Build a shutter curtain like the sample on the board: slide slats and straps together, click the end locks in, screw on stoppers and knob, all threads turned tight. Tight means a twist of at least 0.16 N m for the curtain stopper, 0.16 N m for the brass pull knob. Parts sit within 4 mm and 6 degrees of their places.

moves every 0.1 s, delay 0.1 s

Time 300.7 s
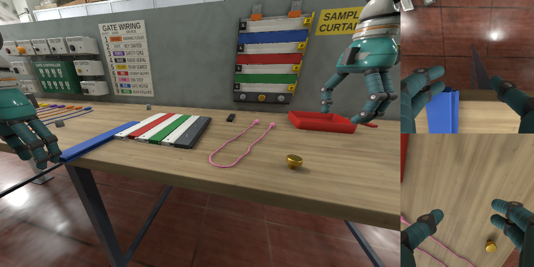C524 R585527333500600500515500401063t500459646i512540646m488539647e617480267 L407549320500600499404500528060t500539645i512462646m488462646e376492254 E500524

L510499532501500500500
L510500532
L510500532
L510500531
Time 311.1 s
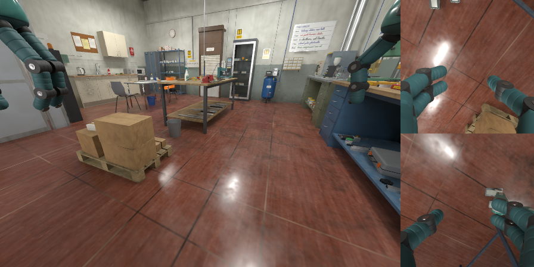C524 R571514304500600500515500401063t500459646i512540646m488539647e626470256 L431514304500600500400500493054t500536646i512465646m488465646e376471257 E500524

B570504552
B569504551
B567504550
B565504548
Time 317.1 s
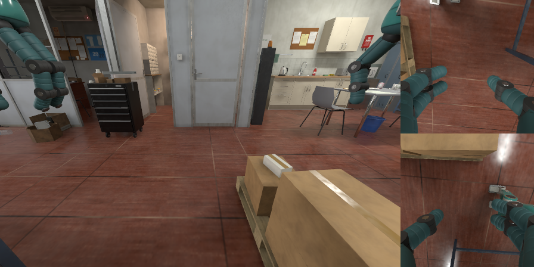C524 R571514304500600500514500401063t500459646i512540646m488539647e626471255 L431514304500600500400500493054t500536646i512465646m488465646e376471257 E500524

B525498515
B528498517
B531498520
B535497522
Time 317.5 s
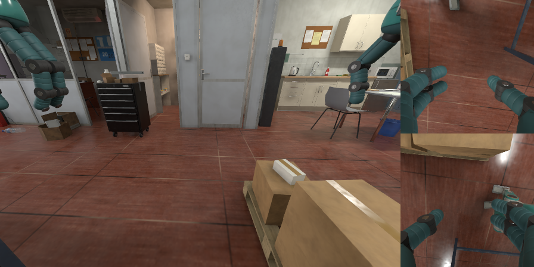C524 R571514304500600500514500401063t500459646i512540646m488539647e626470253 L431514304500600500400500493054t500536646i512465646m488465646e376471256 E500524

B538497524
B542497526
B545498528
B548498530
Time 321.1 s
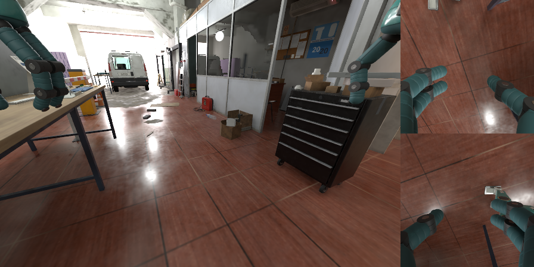C524 R571514304500600500515500401063t500459646i512540646m488539647e626470256 L431514304500600500400500493054t500536646i512465646m488465646e376471257 E500524

B550497532
B546497530
B544497528
B541498525
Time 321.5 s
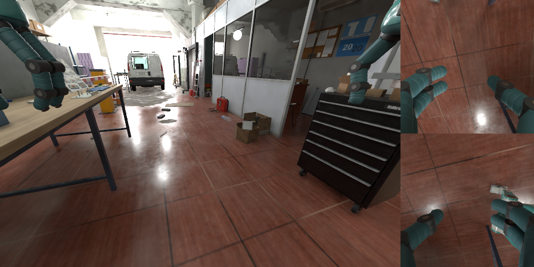C524 R571514304500600500515500401063t500459646i512540646m488539647e626470256 L431514304500600500400500493054t500536646i512465646m488465646e376471257 E500524

B537498523
B534498522
B530498519
B527498517
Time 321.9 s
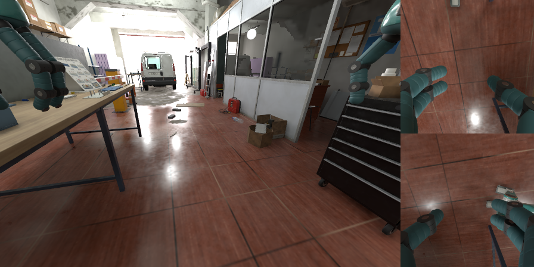C524 R571514304500600500514500401063t500459646i512540646m488539647e626470256 L431514304500600500400500493054t500536646i512465646m488465646e376471257 E500524

B523498515
B520498512
B516498510
B512499508
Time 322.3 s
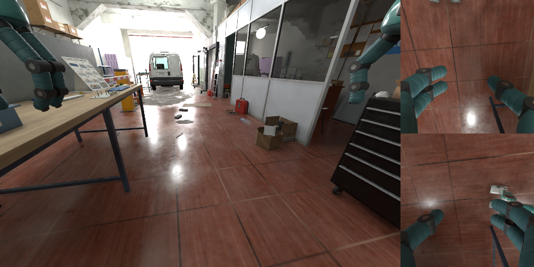C524 R571514304500600500514500401063t500459646i512540646m488539647e626470255 L431514304500600500400500493054t500536646i512465646m488465646e376471256 E500524

B508500505
hold
B502499502
B505498504
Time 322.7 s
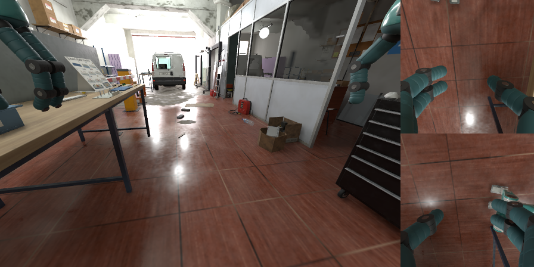C524 R571514304500600500514500401063t500459646i512540646m488539647e626470256 L431514304500600500400500493054t500536646i512465646m488465646e376471257 E500524

B512498509
B518497514
B524496518
B530494522
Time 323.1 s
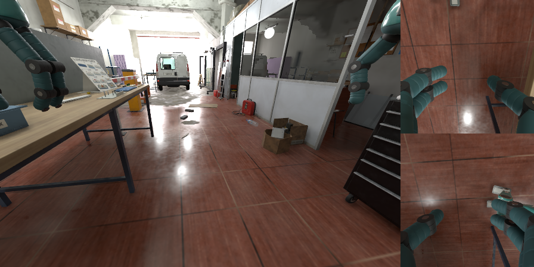C524 R571514304500600500514500401063t500459646i512540646m488539647e626470256 L431514304500600500400500493054t500536646i512465646m488465646e376471257 E500524

B536493527
B541493531
B546492535
B550492538
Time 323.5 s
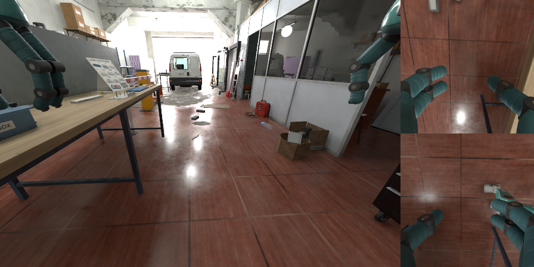C524 R571514304500600500514500401063t500459646i512540646m488539647e626470256 L431514304500600500400500493054t500536646i512465646m488465646e376471257 E500524

B554491541
B558490544
B561490547
B564490549
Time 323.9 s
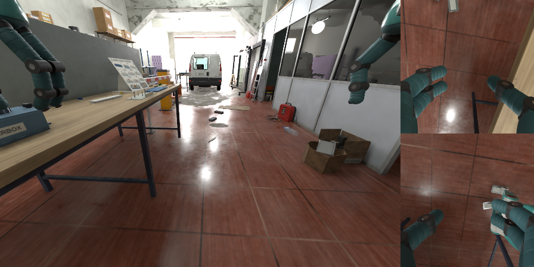C524 R571514304500600500515500401063t500459646i512540646m488539647e626470250 L431514304500600500400500493054t500536646i512465646m488465646e376471256 E500524

B567490550
B569489552
B570489553
B571489554
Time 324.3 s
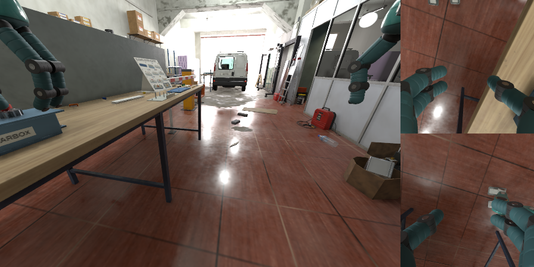C524 R571514304500600500515500401063t500459646i512540646m488539647e626470256 L431514304500600500400500493054t500536646i512465646m488465646e376471257 E500524

B571489554
B570489554
B570489553
B569490552
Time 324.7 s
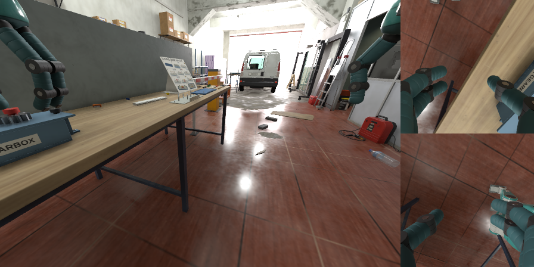C524 R571514304500600500515500401063t500459646i512540646m488539647e626470250 L431514304500600500400500493054t500536646i512465646m488465646e376471255 E500524

B567490551
B565490549
B562490547
B559490545
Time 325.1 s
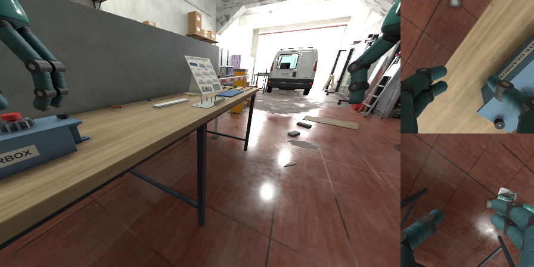C524 R571514304500600500514500401063t500459646i512540646m488539647e626470256 L431514304500600500400500493054t500536646i512465646m488465646e376471257 E500524

B555491542
B551491539
B546492536
B541493532
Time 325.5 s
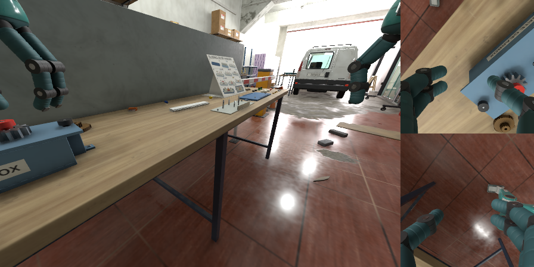C524 R571515304500600500515500401063t500459646i512540646m488539647e626470252 L431514304500600500400500493054t500536646i512465646m488465646e376471256 E500524

B536494527
B531494523
B525495519
B519496515
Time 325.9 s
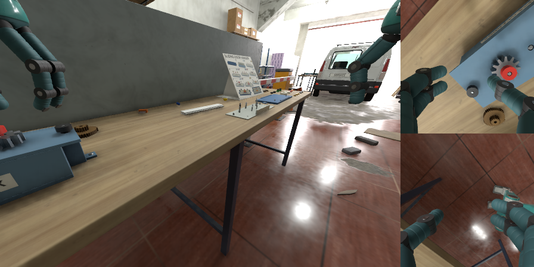C524 R571515304500600500515500401063t500459646i512540646m488539647e626470254 L431514304500600500400500493054t500536646i512465646m488465646e376471256 E500524

B513497510
B507499506
hold
hold
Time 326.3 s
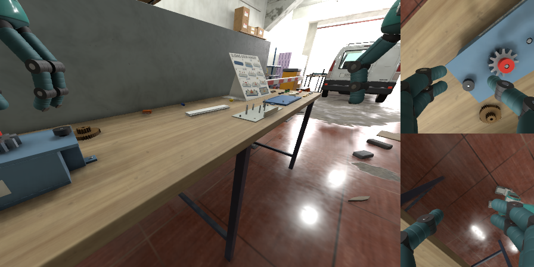C524 R571514304500600500514500401063t500459646i512540646m488539647e626470256 L431514304500600500400500493054t500536646i512465646m488465646e376471257 E500524

hold
hold
hold
hold
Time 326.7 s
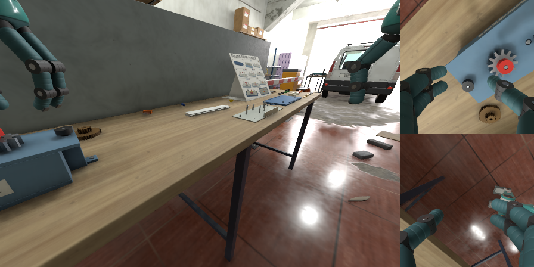C524 R571514304500600500514500401063t500459646i512540646m488539647e626470256 L431514304500600500400500493054t500536646i512465646m488465646e376471257 E500524

hold
hold
B505498500
B515496499
B526492499
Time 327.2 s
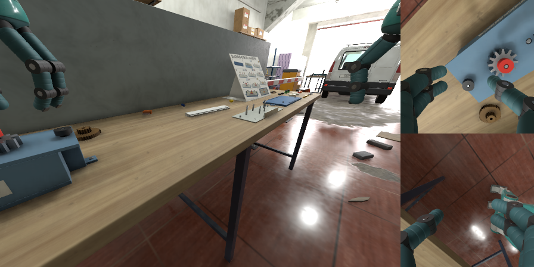C524 R571514304500600501514501401063t500459646i512540646m488539647e626471256 L431514304500600500400500493054t500536646i512465646m488465646e376471256 E500524

B536489499
B545486499
B553484498
B558483498
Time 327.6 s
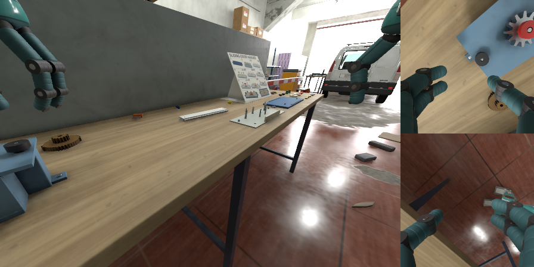C524 R571514304500600501514501401063t500459646i512540646m488539647e626471257 L431514304500600500400500493054t500536646i512465646m488465646e376471257 E500524

B560482498
B561481498
B560481498
B557483498
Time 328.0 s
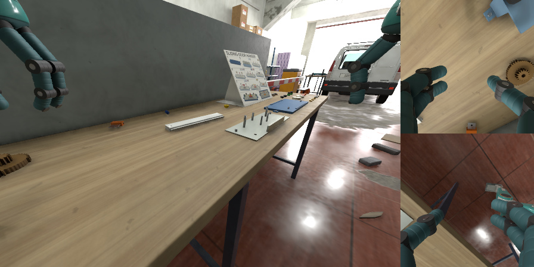C524 R571514304500600500514500401063t500459646i512540646m488539647e625470253 L431514304500600500400500493054t500536646i512465646m488465646e375471253 E500524

B551485499
B544487499
B535489499
B525492499
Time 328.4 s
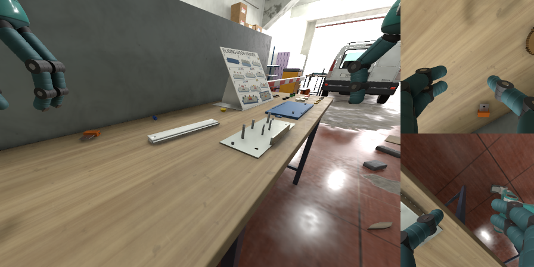C524 R571515304500600500514500401063t500459646i512540646m488539647e626470256 L431514304500600500400500493054t500536646i512465646m488465646e376471256 E500524

B514496499
hold
hold
hold
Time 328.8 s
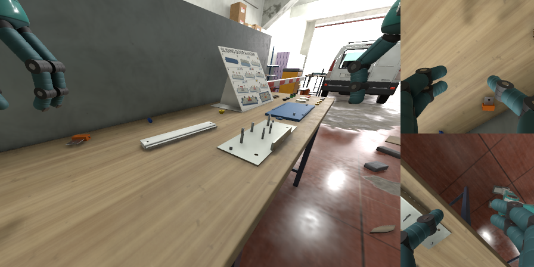C524 R571514304500600500514500401063t500459646i512540646m488539647e626470256 L431514304500600500400500493054t500536646i512465646m488465646e376471257 E500524

hold
hold
hold
hold
